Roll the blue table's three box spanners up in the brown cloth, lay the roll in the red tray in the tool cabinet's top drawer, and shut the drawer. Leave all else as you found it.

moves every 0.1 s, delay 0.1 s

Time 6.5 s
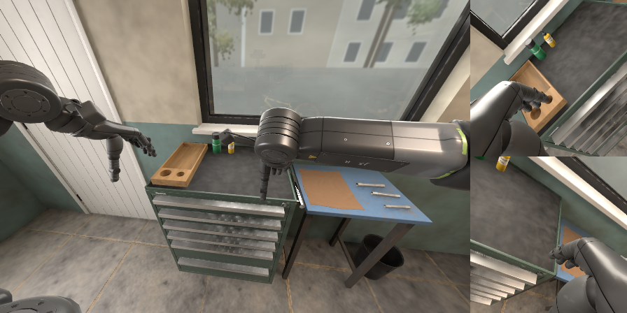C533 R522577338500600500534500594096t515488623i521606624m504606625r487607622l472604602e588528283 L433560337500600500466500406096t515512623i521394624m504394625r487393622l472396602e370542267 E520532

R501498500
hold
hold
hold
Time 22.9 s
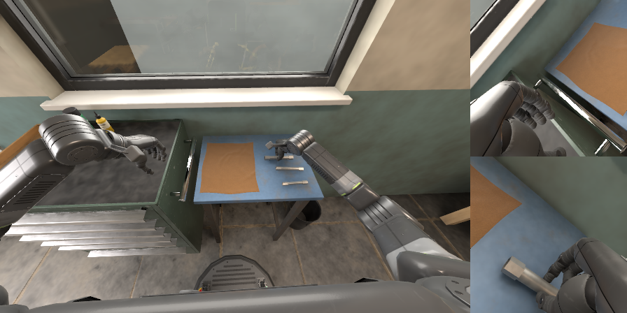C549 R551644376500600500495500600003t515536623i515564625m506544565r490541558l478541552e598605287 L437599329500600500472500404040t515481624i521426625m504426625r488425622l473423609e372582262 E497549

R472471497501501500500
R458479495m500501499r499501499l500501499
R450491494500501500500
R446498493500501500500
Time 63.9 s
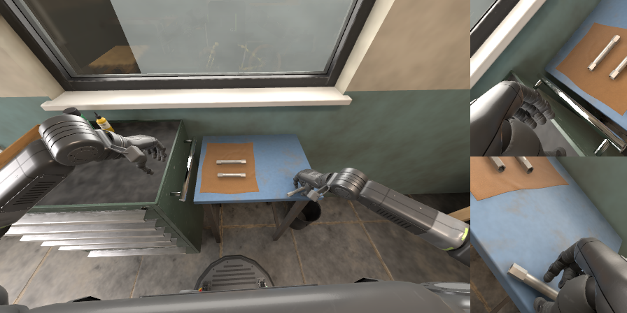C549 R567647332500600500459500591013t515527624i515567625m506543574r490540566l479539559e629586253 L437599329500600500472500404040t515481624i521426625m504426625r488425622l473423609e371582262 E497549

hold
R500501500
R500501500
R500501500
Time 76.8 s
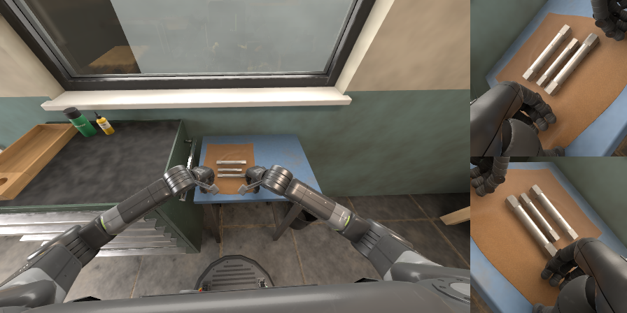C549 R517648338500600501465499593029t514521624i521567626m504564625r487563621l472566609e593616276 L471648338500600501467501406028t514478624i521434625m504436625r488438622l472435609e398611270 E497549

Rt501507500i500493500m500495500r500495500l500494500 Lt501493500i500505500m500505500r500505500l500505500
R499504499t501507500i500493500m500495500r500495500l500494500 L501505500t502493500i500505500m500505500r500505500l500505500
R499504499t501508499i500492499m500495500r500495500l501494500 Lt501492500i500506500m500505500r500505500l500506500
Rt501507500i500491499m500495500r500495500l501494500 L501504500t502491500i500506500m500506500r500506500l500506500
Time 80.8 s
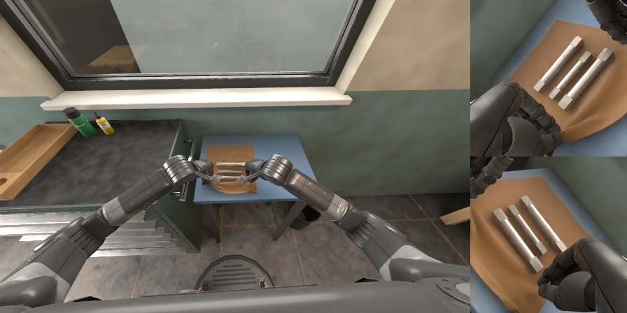C549 R516641340500600499464501593000t515546624i521555626m504547624r487550622l472552610e591614280 L472641340500600499467499406000t514462625i520451625m504452626r487453622l473451609e399609274 E497549

Rt500502499m500502501
R500498501 L500497501
R500491509 L500490508
R499483518501501500500t500501499 L500482517501500500500
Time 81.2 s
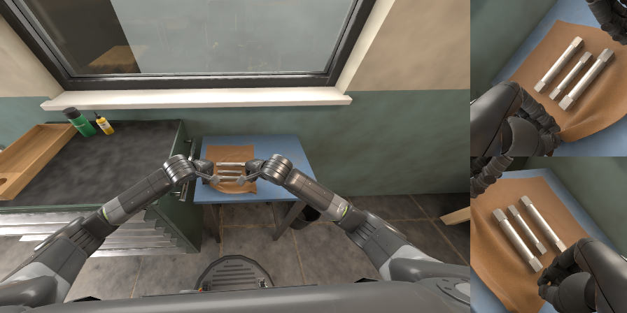C549 R516640342500600499464501593000t516546624i521555626m504548624r487551622l472553610e591613282 L472640342500600499467499406000t514462625i520451625m504452626r487453622l473451609e400609276 E497549

R499479525 L500479524
R499479528 L501480528
R500484532m499502501 L500484531
R499491534 L500490533
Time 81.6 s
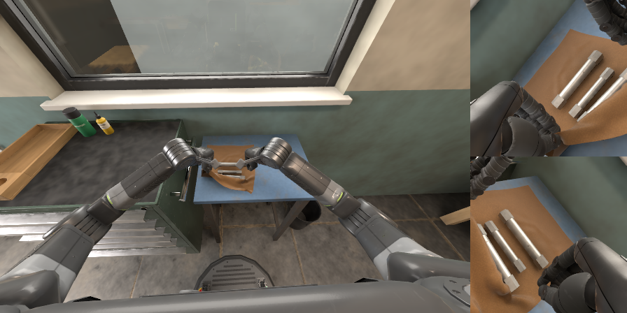C549 R516633352500600500464500593000t516545623i521555626m504548624r487551622l472553610e588611288 L472633352500600500467500406000t514462625i520451625m504452626r487453622l473451609e402606281 E497549

R500500533i500497499 L499500533
R500508532 L499509532
R500516529i500498499m500502501 L499517529
R499521525t500502499 L500521525
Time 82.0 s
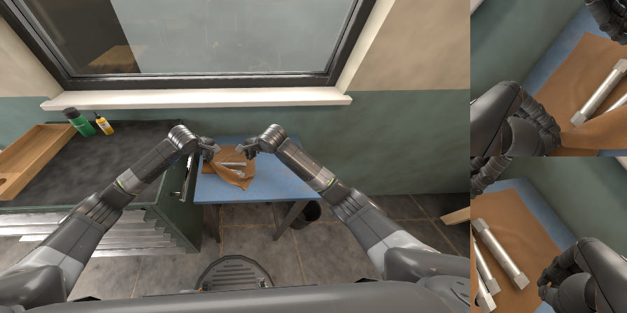C549 R516635368500600499464501593000t515545623i522554626m503549624r487551622l472553610e581607295 L471635367500600499467499406000t514462625i520451625m504452626r487453622l473451609e409603289 E497549

R500523519 L500523519
R500522513 L499522513
R500519506 L500518505
R500513501 L500513500
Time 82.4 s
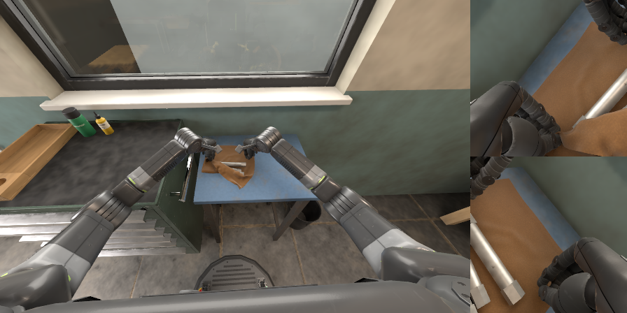C549 R516645374500600500464501593000t515544623i522554626m503549625r487551622l472553610e578608295 L471645373500600500467500406000t515462625i520450625m504452626r487453622l473451609e413604290 E497549

R500506498
Rm501500500
hold
hold
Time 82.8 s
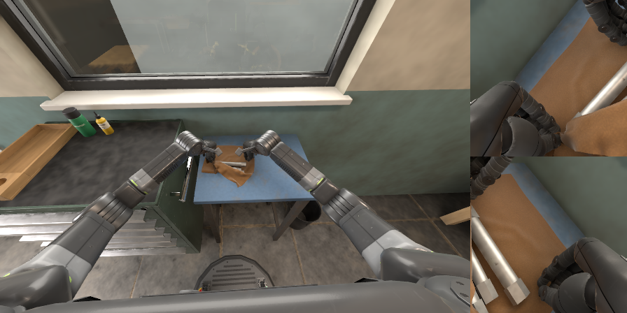C549 R516646374500600500464500593000t515544623i522554626m504549625r487551622l472553610e578609295 L471646373500600500467500406000t515462625i520450625m504452626r487453622l473451609e414605290 E497549

hold
R500487499t500502499
R499476497500501500500t499495501i500503500m499506501r500505500l499505500e504492506
R495473485500504500500t499485501i501511500m500511501r500513500l498512500
R489479470500508500500t499480501i500515500m500515501r500517500l499515500
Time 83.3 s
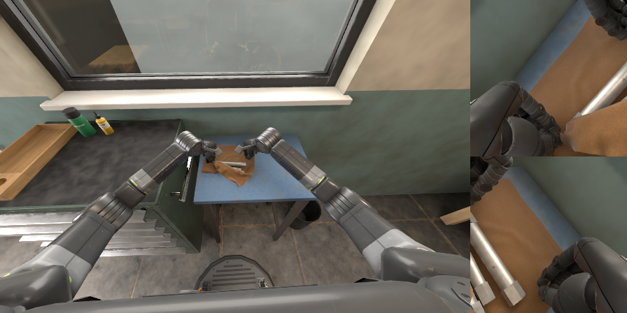C549 R515642374500600500465500594000t515543623i522555626m504550625r487552622l472554610e579607296 L471646373500600500467500406000t515462625i520450625m504452626r487453622l473451609e413605289 E497549

R485487459500511500500m500512500r500512500l501512500
R483494456500512500500t500492500i499506500m500510500r500507500l502508499
R483501454500510500500
R485506456500509500500t501500500i499500500
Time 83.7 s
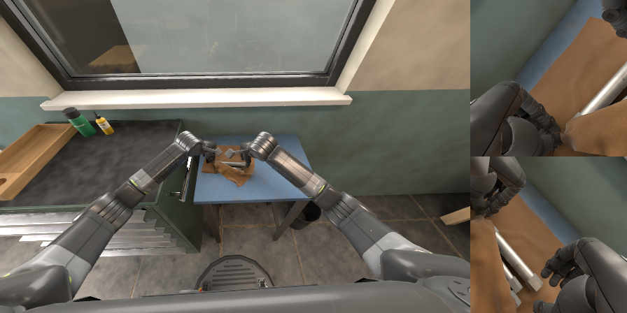C549 R510636359500600501479499598028t514524624i522569626m504567625r487569622l472570609e578612292 L471646373500600500467500406000t515462625i520450625m504452626r487453622l473451609e413605290 E497549

R489510465
R493510475499502500500
R497506486
hold
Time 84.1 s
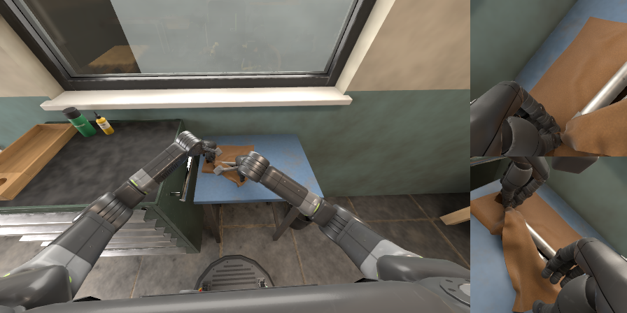C549 R505640344500600501487499599030t515524624i521570626m504570626r487570622l473572609e575618286 L471646374500600500467500406000t515462625i520450625m504452626r487453622l473451609e414605290 E497549

R500500499
hold
R500500499 L500499499
R498505499
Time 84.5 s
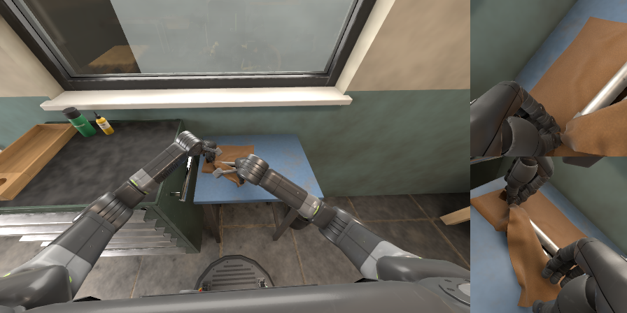C549 R505640343500600500487500599030t515524624i521570626m504570626r487570622l473572609e575618285 L471646374500600500467500406000t515462625i520450625m504452626r487453622l473451609e414605290 E497549

R497512499500499500500
R497515500
R498514500e501501498
R499510499
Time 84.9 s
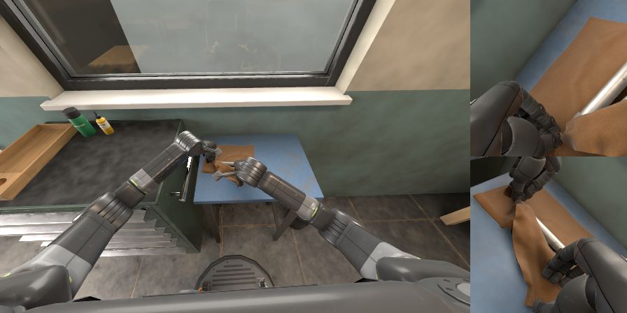C549 R504645343500600500486500599030t515524624i521569626m504570626r487570622l473572609e575619284 L471646374500600500467500406000t515462625i520450625m504452626r487453622l473451609e414605290 E497549

R501507499
R500504499
hold
hold
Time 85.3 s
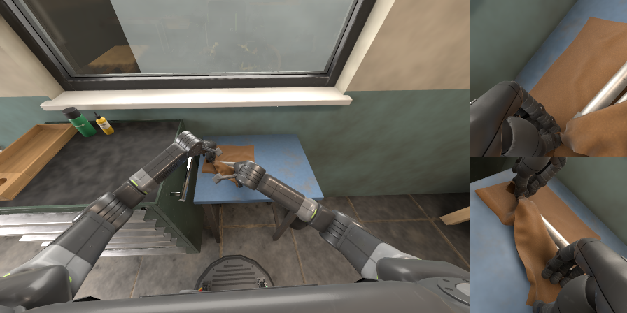C549 R504647344500600501486499599029t515524624i521569625m504569625r487570622l473572609e575619283 L471646374500600500467500406000t515462625i520450625m504452626r487453622l473451609e414605290 E497549

Ri501501500
hold
Rt500505500i500495500m500495500r500495500l500495500
Rt500504500i500496500
Rt500505500i500495500m500495500r500495500l500495500
R501504499t500505500i500495500m500495500r500495500l500496500
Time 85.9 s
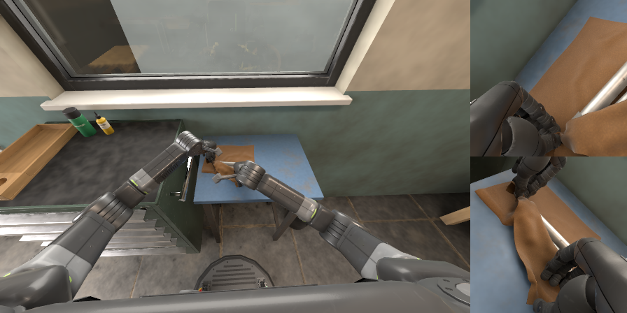C549 R503647344500600501486499599024t515526624i521566625m504565625r487566622l472568609e575619283 L471646374500600500467500406000t515462625i520450625m504452626r487453622l473451609e414605290 E497549

Ri500495500m500495500r500495500l500496500
Rt500506500i500495500m500495500r500495500l500496500
R501504499t500507500i500495500m500495500r500494500l500496500
Rt500508499i500494500m500495500r500494500l500496500
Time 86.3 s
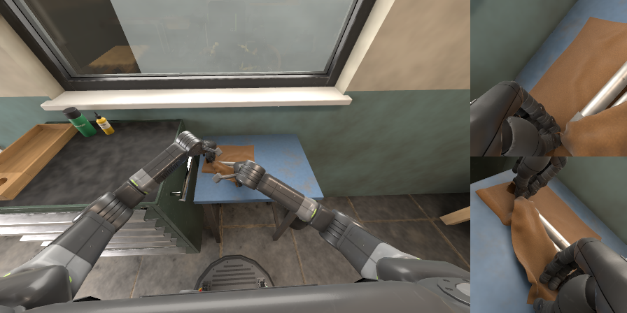C549 R503647344499600500486500599017t515528625i521560626m504559625r487560622l472563609e575619284 L471646374500600500467500406000t515462625i520450625m504452626r487453622l473451609e414605290 E497549

Rt500509499i500494500m500495500r500494500l500496500
R501503500t501510499i500493500m500495500r500494500l500496500
Ri500493500m500495500r500494500l500496500
R501504498t500505500i500492498m500495500r500494500l500496500
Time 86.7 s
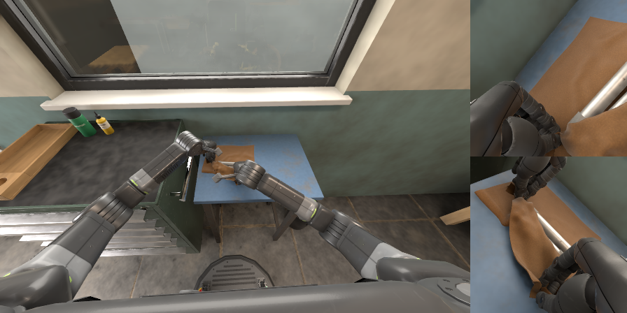C549 R503647344499600501486499599001t515537625i521553626m504552626r487551622l472557609e575619283 L471646374500600500467500406000t515462625i521450625m504452626r487453622l473451609e414605290 E497549

R501504497t500506500m500494500l500496500
Rt500504500i500496499m500497500l500495500
Rt501511496i499492497m500496498l501495500
Rt502518494i498488496m500495497
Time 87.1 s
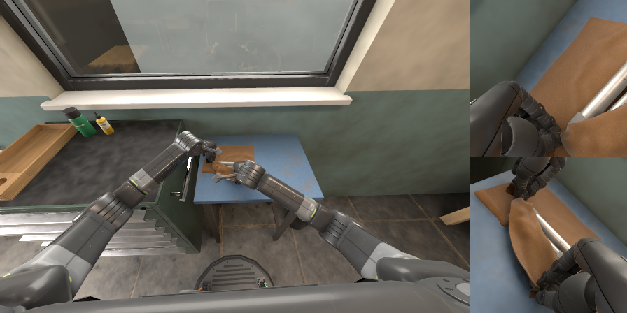C549 R503647344500600501486499599000t515537626i522552626m504550626r487547622l472552609e575619284 L471646374500600500467500406000t515462625i521450625m504452626r487453622l473451609e414605290 E497549

Rt502522492i498486495m501493497
Rt502522492m501493497l500499500
hold
hold
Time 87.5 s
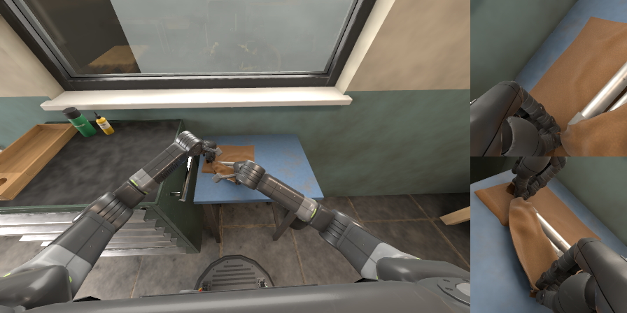C549 R503647344500600501486499599000t515537625i523550626m504550626r487547622l472549609e575619284 L471646374500600500467500406000t515462625i521450625m504452626r487453622l473451609e414605290 E497549

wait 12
R502500499
R503497500
R503491503499501500500
R503486504
R502485504
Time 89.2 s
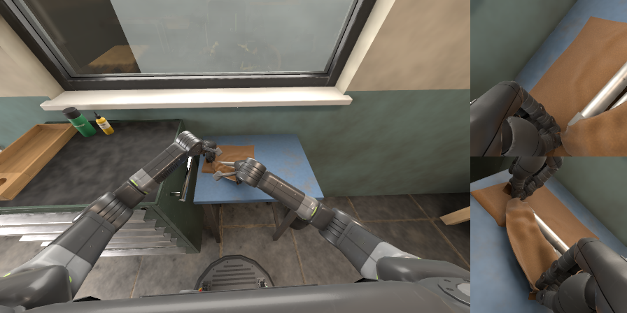C549 R504645345500600500487500599000t515537625i523550626m504550626r487547622l472549609e575619284 L471646374500600500467500406000t515462625i521450625m504452626r487453622l473451609e414605290 E497549

R502487503
R501492501
R501496500
hold
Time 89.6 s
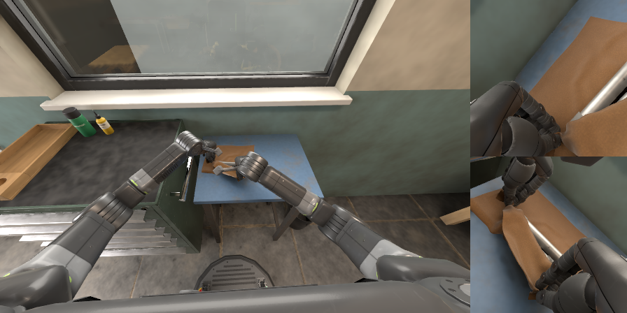C549 R505641346500600499487501599000t515537625i523550626m504550626r487547622l472549609e575617286 L471646374500600500467500406000t515462625i521450625m504452626r487453622l473451609e414605290 E497549

hold
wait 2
R503492506500498500500
R507484513500497500500
R510481519500495500500
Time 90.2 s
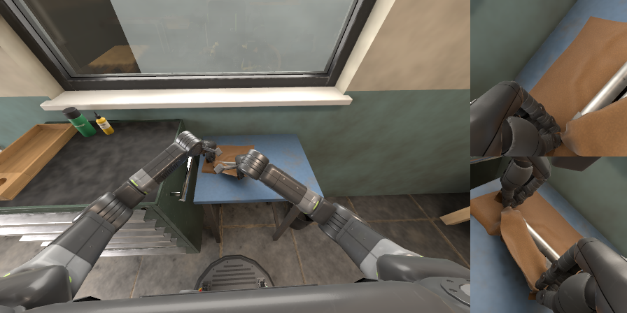C549 R506639348500600499485500599000t515537625i523550626m504550626r487547622l472549609e575617287 L471646374500600500467500406000t515462625i521450625m504452626r487453622l473451609e414605290 E497549

R510483522500494500500
R511488526501494500500
R511494528501493500500
R511502528500494500500
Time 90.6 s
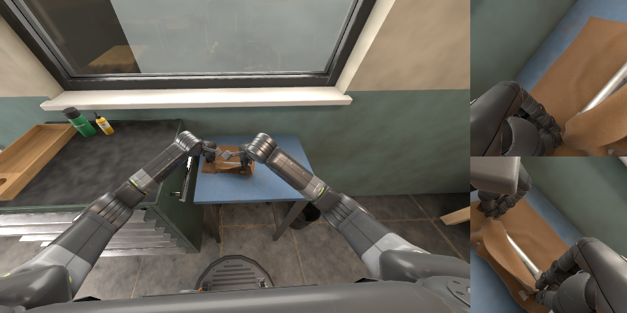C549 R511634360500600500475500597000t515537625i523550626m504550626r487547622l472549609e578610293 L471646373500600500467500406000t515462625i521450625m504452626r487453622l473451609e414605290 E497549

R510508527500494500500
R509513525500495500500
R508517523501495500500
R506518518501496501500
